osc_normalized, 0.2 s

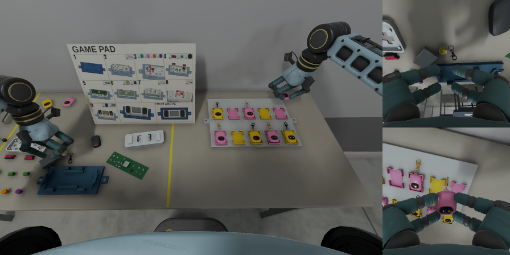R 556 -334 875, 2 7 -100, 22 -97 -7, 22, tips 18 -19 107, 19 19 107, -19 18 107, -19 -18 107. L 344 437 830, -34 1 -94, -5 -100 1, 17, tips 19 17 109, 19 -17 109, -19 -16 110, -19 17 109. Base. Head 0 56. Camera 125 1 1317, 56 0 -83, 0 -100 0

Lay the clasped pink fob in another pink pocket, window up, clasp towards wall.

[0.032, -0.065, -0.052, -0.039, 0.018, -0.143, 0.87, 0.000, 0.000, 0.000, 0.000, 0.000, 0.000, 0.000, 0.000, 0.000, 0.000, 0.000, 0.000, -0.003, 0.000, -0.016, 0.000, 0.000, 0.000, 0.69, 0.000, 0.000, 0.000, 0.000, 0.000, 0.000, 0.000, 0.000, 0.000, 0.000, 0.000, 0.000, 0.000, 0.000, 0.000, 0.000, 0.000]
